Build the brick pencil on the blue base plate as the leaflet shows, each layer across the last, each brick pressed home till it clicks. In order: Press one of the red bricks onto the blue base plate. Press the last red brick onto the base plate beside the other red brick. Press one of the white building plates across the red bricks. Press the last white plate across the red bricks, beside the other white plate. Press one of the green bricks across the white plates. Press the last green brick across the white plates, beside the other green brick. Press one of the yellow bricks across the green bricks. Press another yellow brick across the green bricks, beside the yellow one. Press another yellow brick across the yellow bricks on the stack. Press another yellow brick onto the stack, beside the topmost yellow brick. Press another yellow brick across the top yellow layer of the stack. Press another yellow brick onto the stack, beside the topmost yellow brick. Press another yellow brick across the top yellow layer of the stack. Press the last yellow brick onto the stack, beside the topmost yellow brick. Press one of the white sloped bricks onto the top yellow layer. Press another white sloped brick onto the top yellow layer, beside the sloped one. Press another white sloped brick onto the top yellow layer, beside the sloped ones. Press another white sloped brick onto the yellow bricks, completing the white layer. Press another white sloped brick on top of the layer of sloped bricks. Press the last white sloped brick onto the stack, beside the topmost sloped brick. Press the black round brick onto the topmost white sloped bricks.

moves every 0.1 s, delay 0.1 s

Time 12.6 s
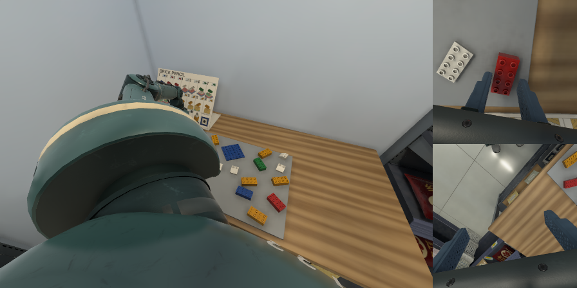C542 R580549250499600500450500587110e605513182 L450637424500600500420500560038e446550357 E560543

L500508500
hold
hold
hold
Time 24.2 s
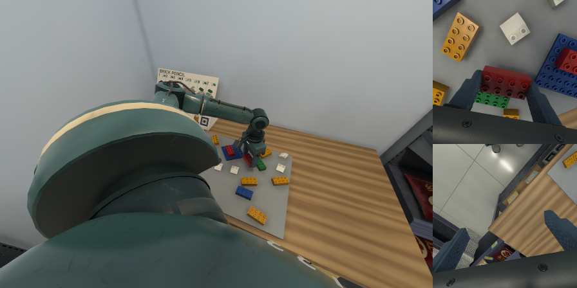C542 R580549250499600500450500587110e605513182 L533630370499600499468501595062e462552360 E560543

L479499549501506500500
L481504542500505500500
L486512528500503500500
L492516515
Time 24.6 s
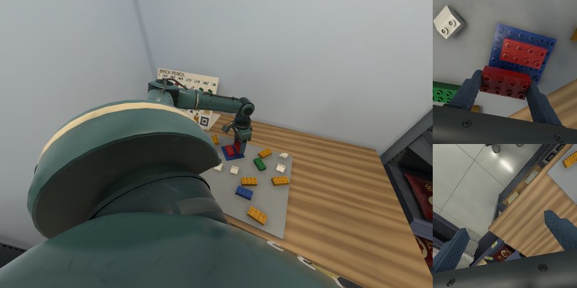C542 R580549250499600500450500587110e605513182 L525631386499600499474501597062e459551360 E560543

L497513505
L499508500e503499501
hold
L500500500
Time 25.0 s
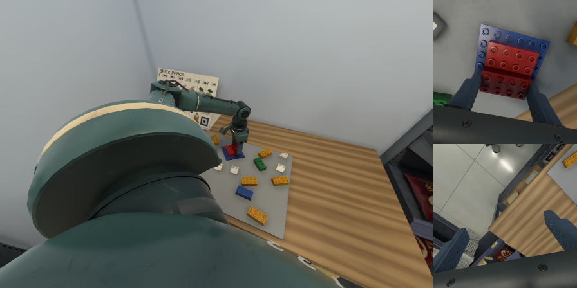C542 R580549250499600500450500587110e605513182 L524636389499600499475500597062e460552360 E560543

hold
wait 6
L500502500
L499503500
L498503500
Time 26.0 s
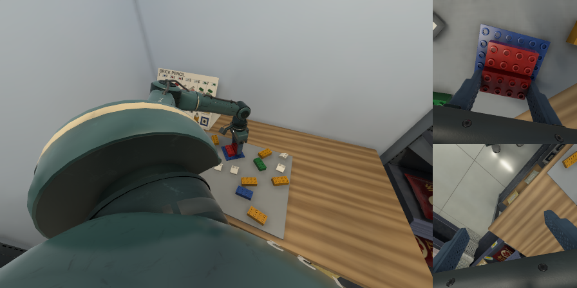C542 R580549250499600500450500587110e605513182 L524636389499600499475500597062e460552360 E560543

L499502500
L500502500
L500503500
L500507500
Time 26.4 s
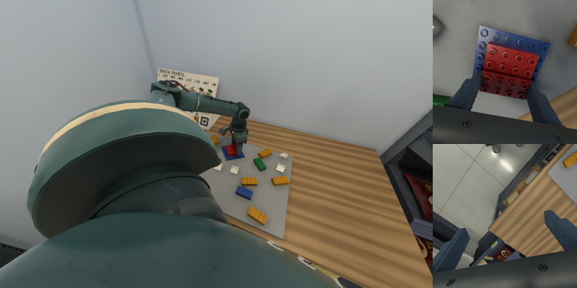C542 R580549250499600500450500587110e605513182 L523637389499600499475500597062e460552360 E560543

L500512500
L500516500
L500519500
L500520500
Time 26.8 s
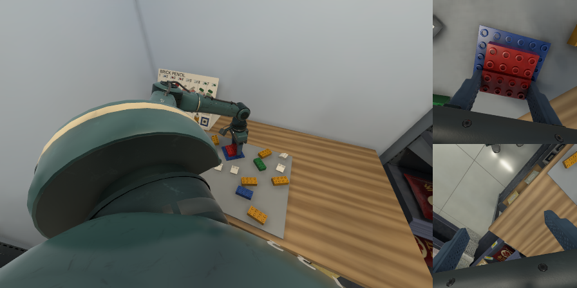C542 R580549250499600500450500587110e606513183 L524637390499600499475500597062e462553361 E560543

hold
L499514500
L499508499
L500507499
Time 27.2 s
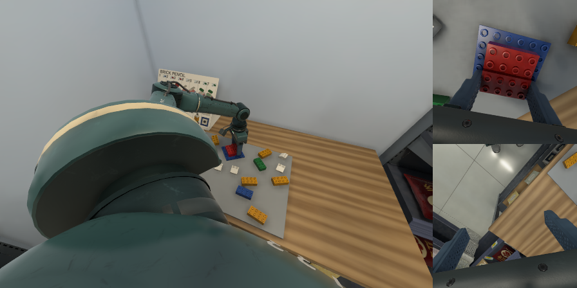C542 R580549250499600500450500587110e606513183 L524637390499600500475500597062e461553361 E560543

hold
L500506500
hold
hold
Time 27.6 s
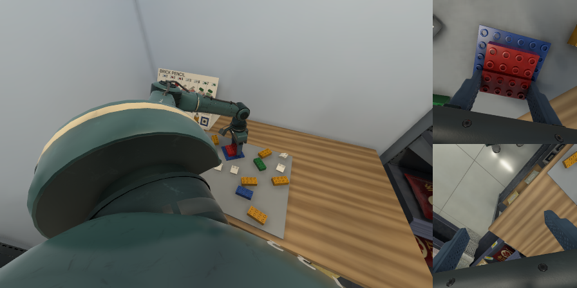C542 R580549250499600500450500587110e605513182 L523637389499600500475500597062e461553361 E560543

L500502499
L500499499
hold
L500499500501500500500
L499501500
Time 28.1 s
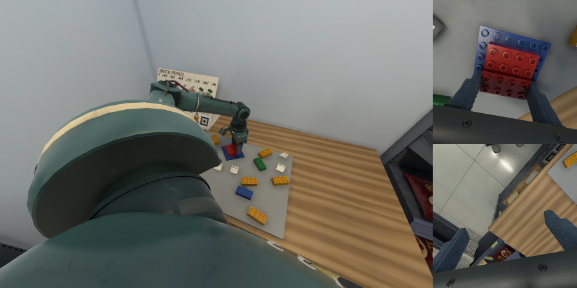C543 R580549250499600500450500587110e605512182 L523637388499600500475500597062e460552360 E560543

L499504500
L500507500
L500510500
L500514500
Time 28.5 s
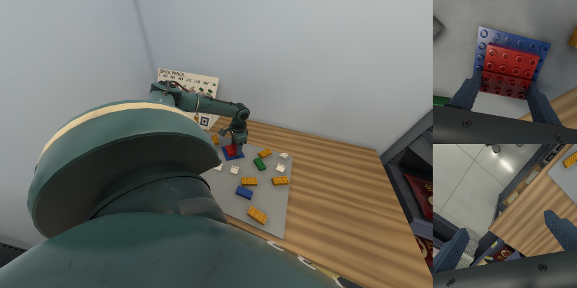C542 R580549250499600500450500587110e605513182 L523638389499600500475499597062e460553361 E560543

L500518500
L500516500
hold
L500509500
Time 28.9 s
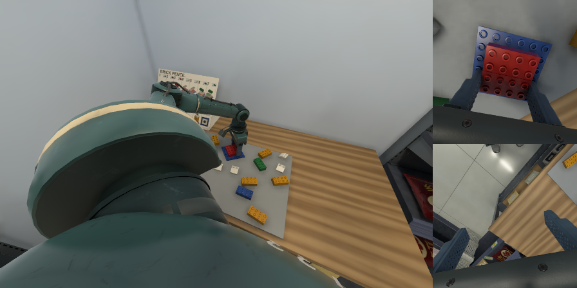C542 R580549250500600500450500587110e606513183 L523638389500600500475500597062e461553361 E560543

L500503500
L500502500
hold
hold
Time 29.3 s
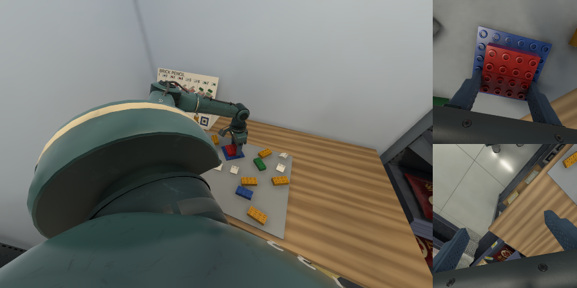C542 R580549250499600500450500587110e605513182 L523638389500600500475500597062e460553360 E560543

hold
L500502499500500500510
L500502499500500500508
hold
hold
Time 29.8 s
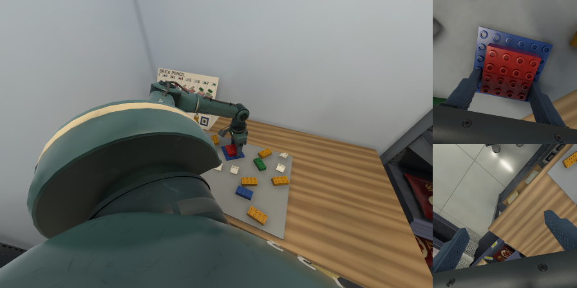C542 R580549250499600500450500587110e605512182 L523638388500600500475500597072e460553360 E560543

L500498500
L500488500
L497478502500502500500
L483481507500512500500
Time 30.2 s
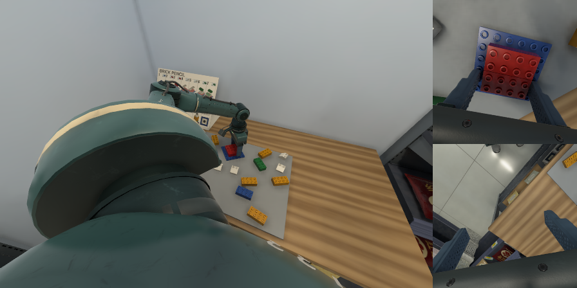C543 R580549250499600500450500587110e605512182 L523636388500600500475500597070e459552360 E560543

L468488514500522500500
L458496518500527501500
L455499519500530501500
L454501519500531500500
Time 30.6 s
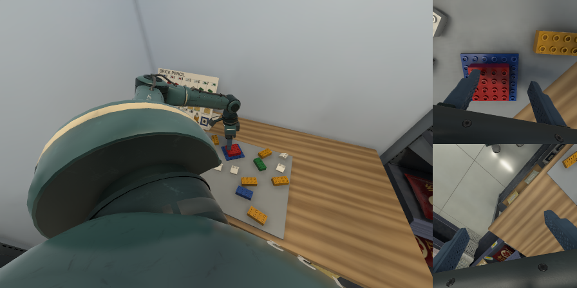C542 R580549250499600500450500587110e605513182 L511630394499600500503500600070e451547358 E560543

L454501520500531500500
L455500520500531501500
L455500520500531501500
L453500520500532500500
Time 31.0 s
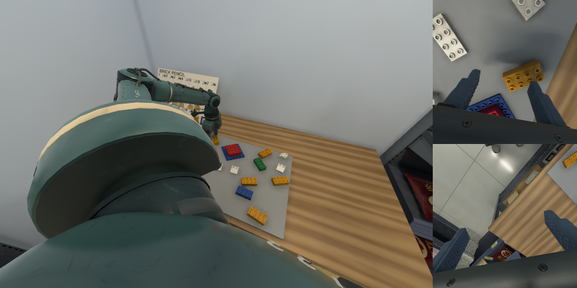C542 R580549250499600500450500587110e605513182 L491631402499600500549501587070e442542355 E560543

L455501519500531500500
L461502516501526501500
L471503512501520501500
L484505507500512500500
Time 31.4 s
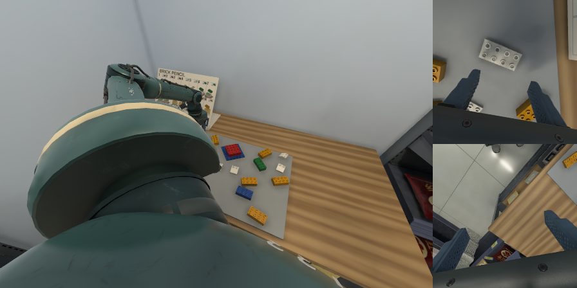C542 R580549250499600500450500587110e605513182 L471631410499600500581501558070e438539354 E560543

L493507503500506500500
L498505501
hold
L500500500
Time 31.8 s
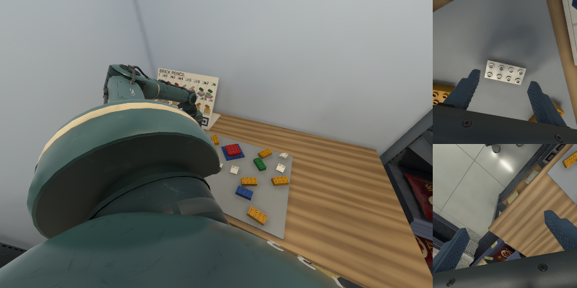C543 R580549250499600500450500587110e605513182 L467633412499600500588501548070e438540354 E560543

hold
hold
L500504500
L500509501500501500500
L500515501
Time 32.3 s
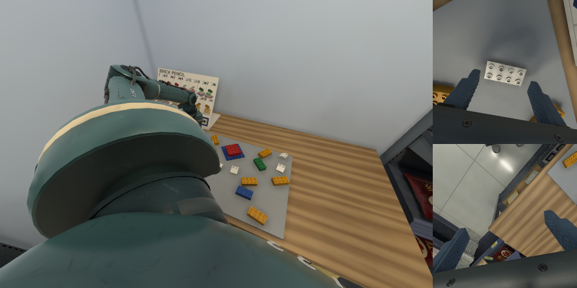C542 R580549250499600500450500587110e605513182 L467635412499600500588501548070e439540354 E560543

L500519500
L500515500
L500507500
hold
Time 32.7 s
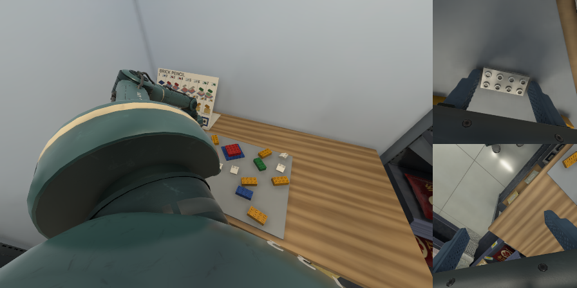C543 R580549250499600500450500587110e605513182 L467641412499600500588501547070e441544355 E560543

hold
hold
L500500500500500500460
L500500500500500500460
L500500500500500500460
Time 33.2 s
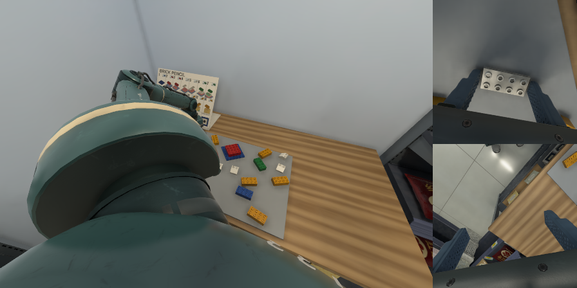C542 R580549250499600500450500587110e605513182 L467641412499600500588501547063e442544355 E560543

L500500500500500500490
L500500500500500500490
L500500500500500500490
L500494500
L501484500
